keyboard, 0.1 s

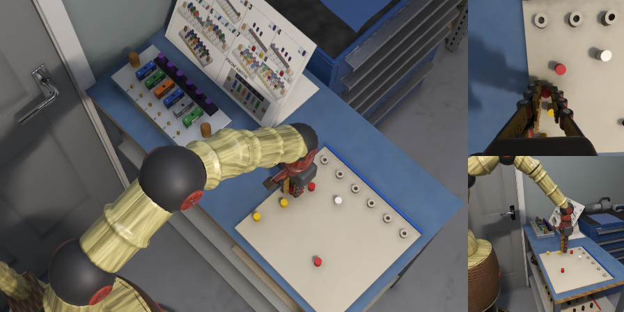R 103 1623 614, 0 100 0, 68 0 -73, 16. Camera 1658, -3 92 40, 100 3 0

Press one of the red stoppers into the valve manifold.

> x16
